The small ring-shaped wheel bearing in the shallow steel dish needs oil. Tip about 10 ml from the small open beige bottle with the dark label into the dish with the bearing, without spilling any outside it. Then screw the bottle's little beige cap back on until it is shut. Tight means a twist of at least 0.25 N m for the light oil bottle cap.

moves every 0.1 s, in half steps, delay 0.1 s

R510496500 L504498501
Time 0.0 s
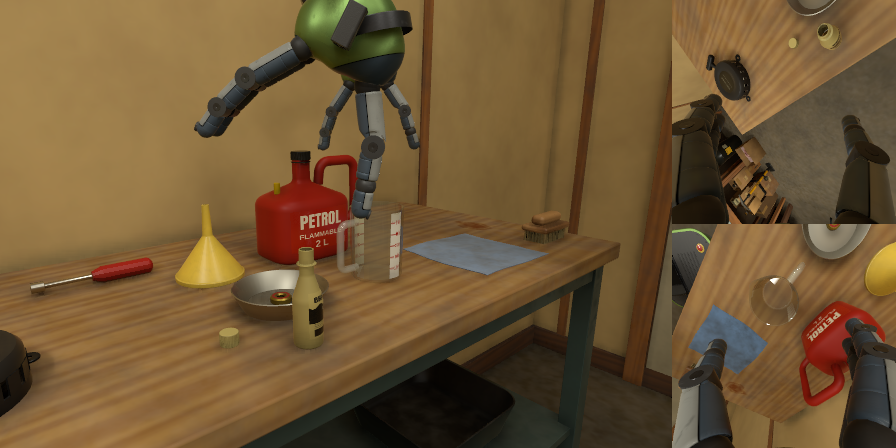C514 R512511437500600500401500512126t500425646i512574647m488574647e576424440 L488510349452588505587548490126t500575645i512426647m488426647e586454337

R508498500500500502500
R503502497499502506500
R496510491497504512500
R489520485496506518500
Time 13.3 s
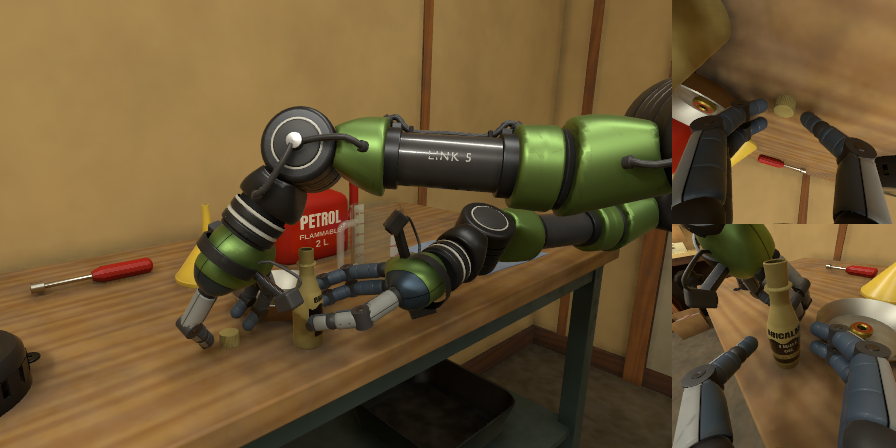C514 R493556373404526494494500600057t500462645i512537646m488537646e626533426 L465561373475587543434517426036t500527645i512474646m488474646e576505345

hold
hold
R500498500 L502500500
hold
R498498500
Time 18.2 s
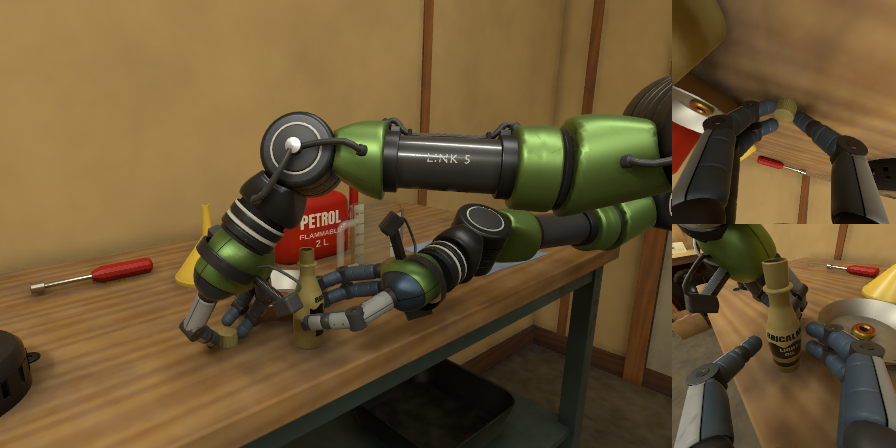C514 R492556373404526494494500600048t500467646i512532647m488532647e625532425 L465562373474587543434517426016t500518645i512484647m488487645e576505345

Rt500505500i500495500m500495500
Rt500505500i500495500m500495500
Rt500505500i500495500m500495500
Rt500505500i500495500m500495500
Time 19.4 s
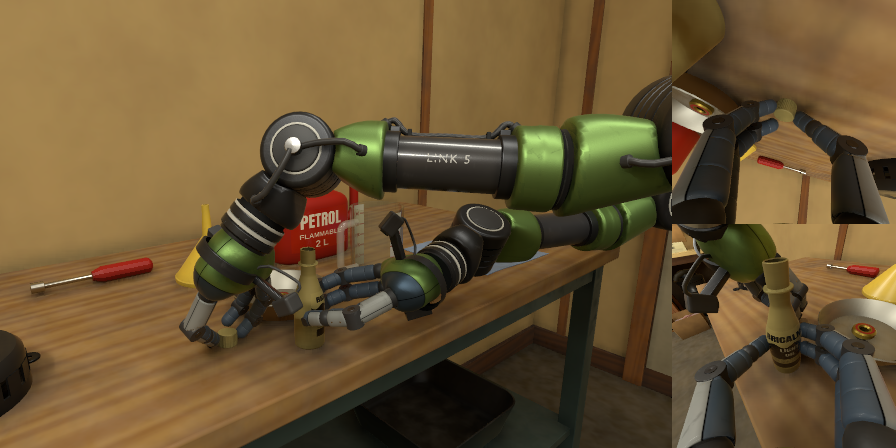C514 R492556373404526494494500600029t500478644i512523646m488523647e625532425 L465562373474587543434517426016t500518645i512484647m488487645e576505345

hold
hold
R501490502 L504490501
R503482503499500498500 L504480501
R504472507496502493500 L504464501500496500500
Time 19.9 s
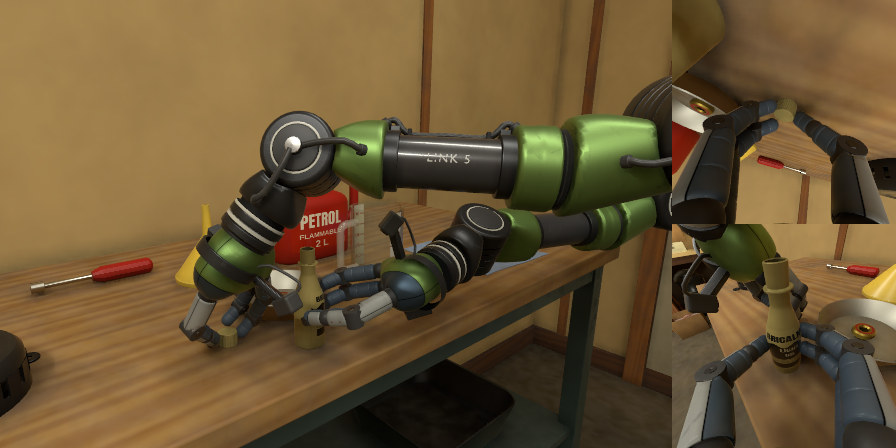C514 R492556373404526494494500600029t500478644i512523646m488523646e625532425 L465562373474587543435517426016t500518645i512484647m488487645e576505345

R506468512491504486500 L504450501499490498500
R508472520485508476500 L503440503499478498500
R508478527480508471500 L503436503499470498500
R509484533479510466500 L503436505500462498500
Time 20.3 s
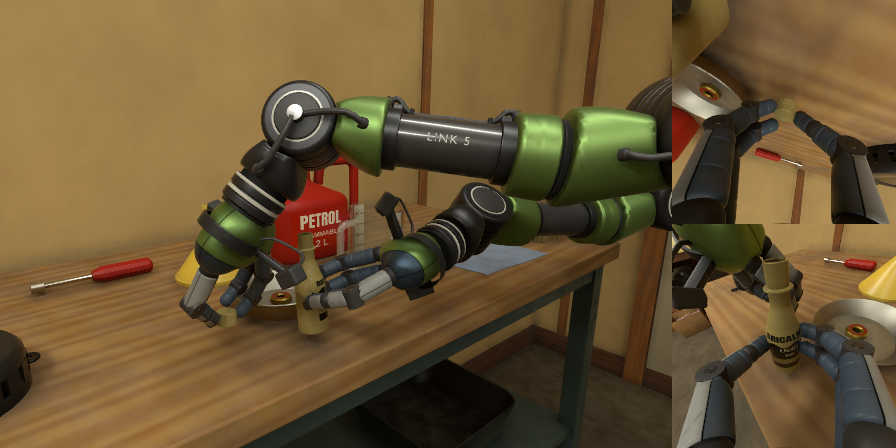C514 R492552374406533494496505600028t500478644i512523646m488523646e625533426 L465556373473587541438517423016t500518645i512484647m488487645e576505346

R509488533477510466500 L503438503500458500500
R509488533478510464500 L505440505500458500500
R509490533478510464500 L505446505500460502500i500506498m500501500
R509490533478508464500 L503456503500468502500t500498500i500505498
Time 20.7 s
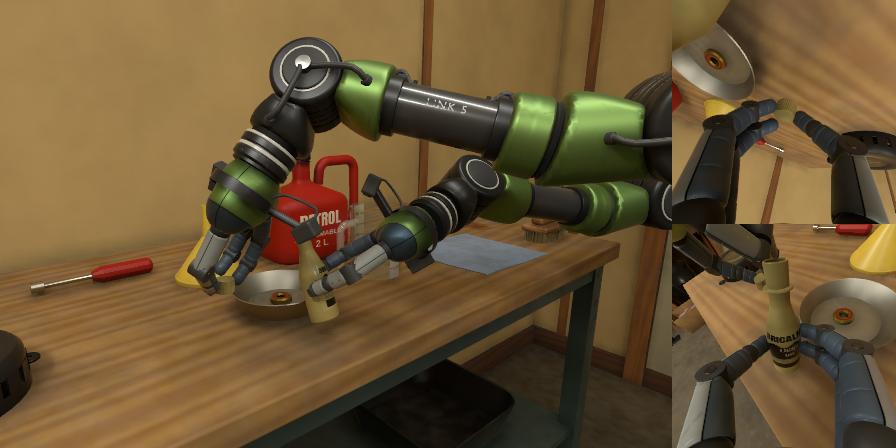C514 R494551380415552494504519598028t500478644i512523646m488523646e625533427 L465544373464587534459518410016t500518645i512484647m488487645e576504349

R507490532478508464500 L504470501500476502500
R507492532478508462500 L504482501
R507492530478508462500 Li500504499
R508494529480508462500 Lm500499500
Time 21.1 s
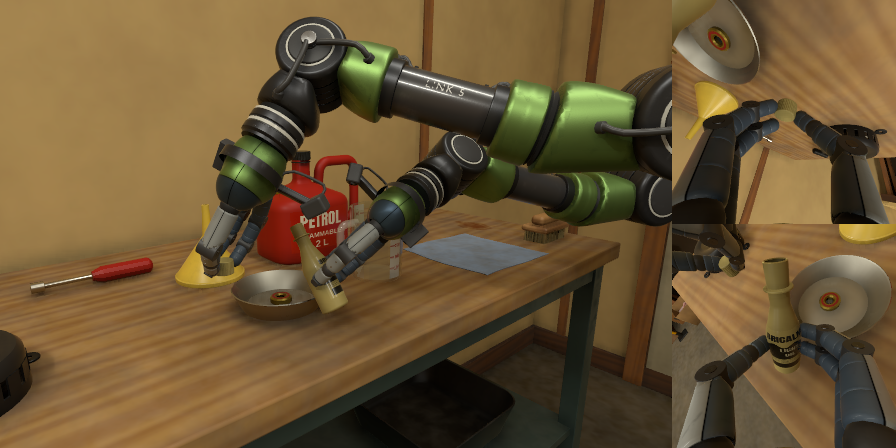C514 R495550385425566490513528595028t500478644i512523646m488523646e622531429 L465540374459587529471517406016t500519646i512485646m488488645e576503351

R509494525480506464500 Li500503499
R510498517480504464500
R510500509477502466500 Lt500498499
R510500502479500468500
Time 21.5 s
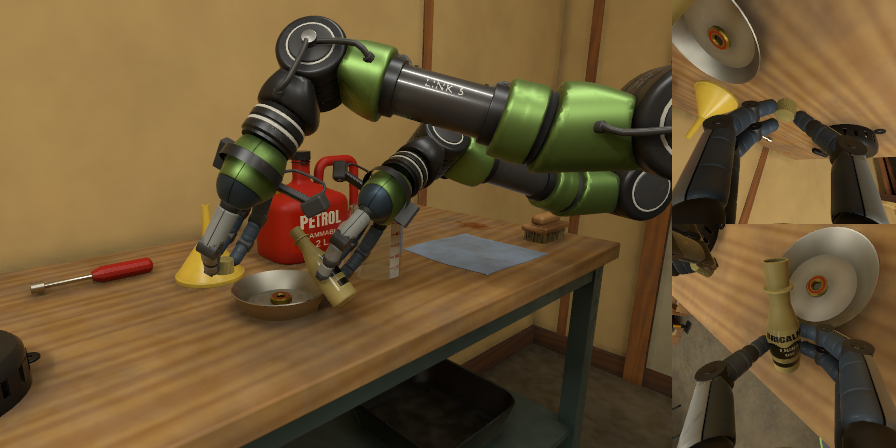C514 R496550389442580483524537590028t500478644i512523646m488523646e617529431 L465540374459587528472517406016t500519646i512484647m488487645e576502351

R509500498480500473500
R507500497483500477500
R504500499488500483500
hold
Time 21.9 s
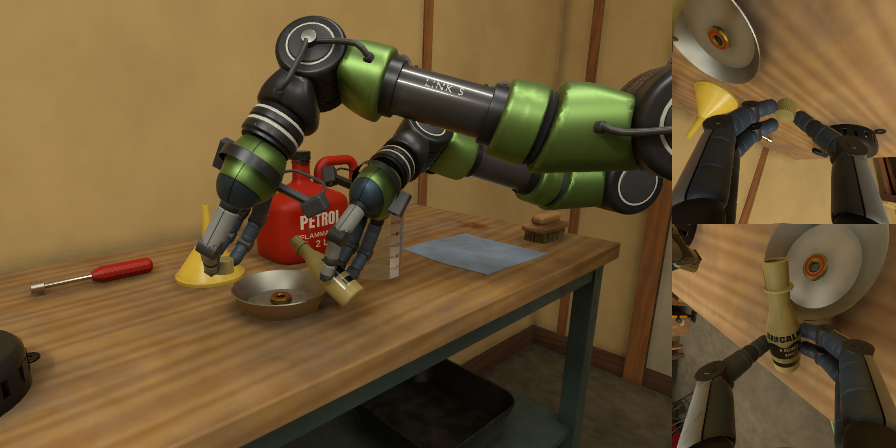C514 R498550388454585474530542585028t500478644i512523646m488523646e613527432 L465540374459587528472517406016t500519645i512484647m488487645e576503351

Li500504498m500501500
hold
hold
Lt500497499i500504499
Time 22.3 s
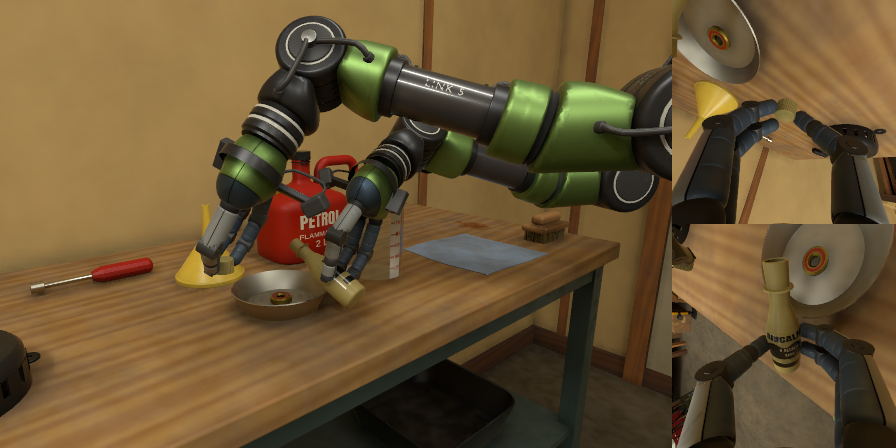C514 R498551388457586472531543585028t500478644i512523646m488523646e611526432 L465540374459587528472517406016t500519645i512485646m488488645e576503351

hold
hold
hold
hold
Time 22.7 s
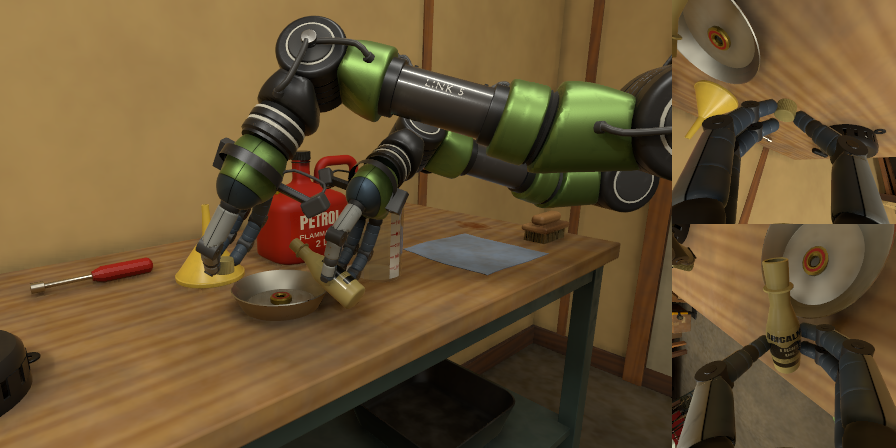C514 R498551388457586472531543585028t500478644i512523646m488523646e612526432 L465540374459587528472517406015t500519645i512484646m488488645e576503351

R504498499497500497500
R504498499495502495500
R504498499490502489500
R504500499487502485500
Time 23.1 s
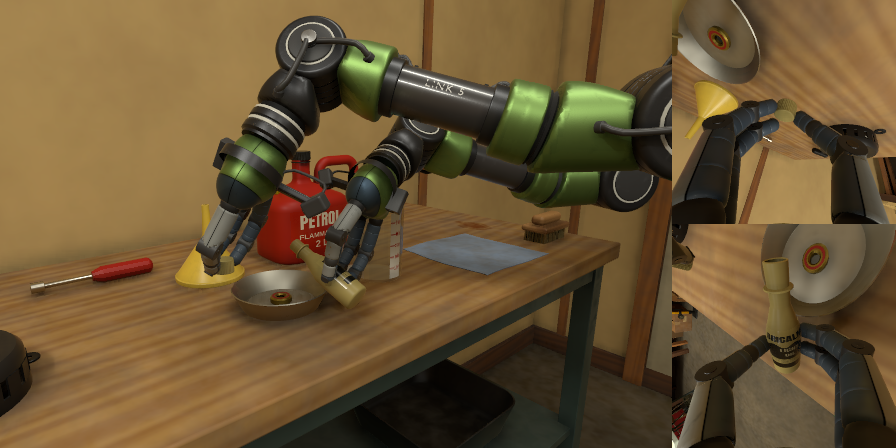C514 R498551388459586471532544584028t500478644i512523646m488523646e611526432 L465540374459587528472517406015t500519645i512484646m488488645e576503351

R504500501484500480500
R504500501483500477500
R502500500481500475500
R502502499483500476500
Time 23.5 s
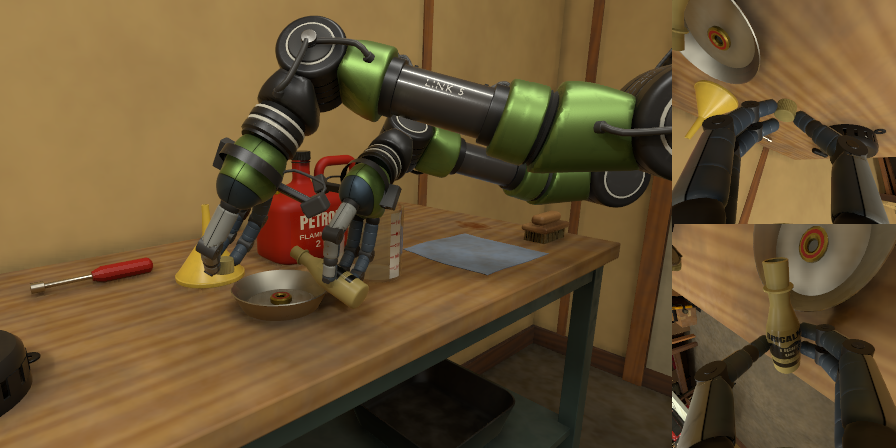C514 R498551388468587463538547580028t500478644i512523646m488523646e609524433 L465540374459587528472517406015t500519645i512484646m488488645e576503351

R502502500484500480500
R502500500489500485500
R504498501492500490500
hold
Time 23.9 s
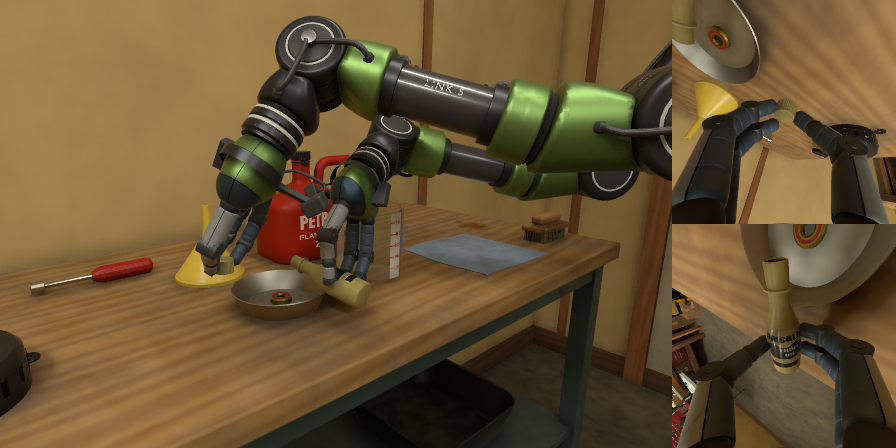C514 R499552388478587456543549576028t500478644i512523646m488523646e605522434 L465540374459587528472517406015t500519645i512484646m488488645e576503351

hold
R502498500
hold
hold
